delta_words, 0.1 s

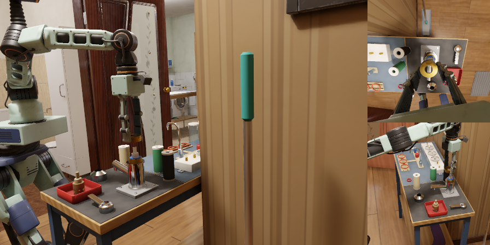R -171 178 875, 0 100 1, -41 1 -91, 50. Camera 365, -1 17 99, 100 5 0

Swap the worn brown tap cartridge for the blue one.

R right 2 down 7 near 11 ccw 9 close 11
